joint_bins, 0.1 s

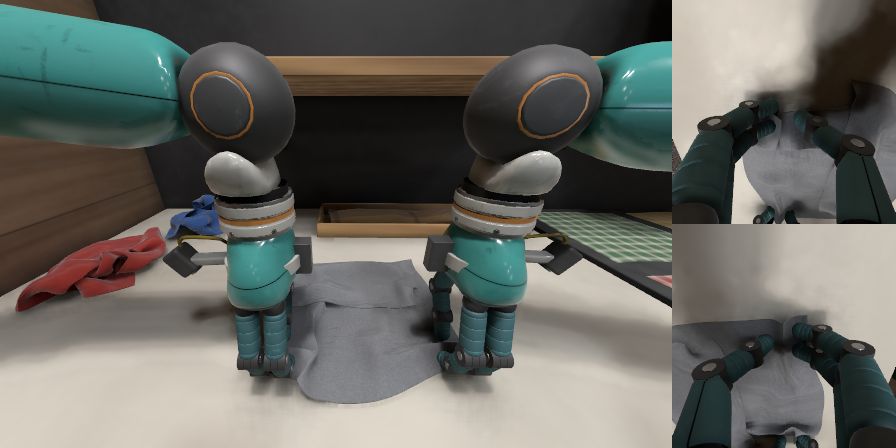R joints 64 49 -63 116 71 -91 -103, 373 -130 17, -1 0 -100, -100 0 1, 17, tips 0 -18 146, 12 16 146, -12 15 146. L joints 78 41 -78 111 75 -82 -93, 370 63 17, -1 -1 -100, 100 1 -1, 15, tips 0 18 146, 12 -13 147, -12 -16 147. Torso joints 479. Base. Head 0 25. Camera 200 0 246, 91 0 -42, 0 -100 0

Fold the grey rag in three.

128 128 128 128 128 128 128 17 128 129 128 128 127 128 128 127 128 128 128 128 128 128 128 128 11 128 127 128 128 129 128 128 129 128 128 128 128 128 128 128
